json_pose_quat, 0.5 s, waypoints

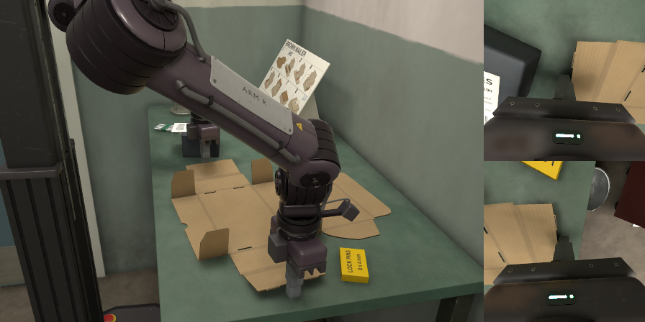R 366 -317 13, 0 1 -100, 23 -97 -1, 0. L 243 199 13, 0 0 -100, 23 -97 0, 0. Base. Camera 203 -883 532, 12 90 -43, 99 -13 1
{"right": {"position": [0.366, -0.317, 0.013], "rotation": [0.003, -0.993, -0.116, 0.000], "gripper": 0.000}, "left": {"position": [0.243, 0.199, 0.013], "rotation": [0.001, -0.993, -0.116, 0.001], "gripper": 0.000}, "base": [0.000, 0.000, 0.000]}

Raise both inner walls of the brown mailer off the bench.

{"right": {"position": [0.354, -0.272, 0.090], "rotation": [-0.002, -0.993, -0.115, 0.002], "gripper": 0.001}, "left": {"position": [0.254, 0.152, 0.089], "rotation": [0.000, -0.993, -0.116, 0.000]}, "base": [0.000, 0.000, -0.001]}
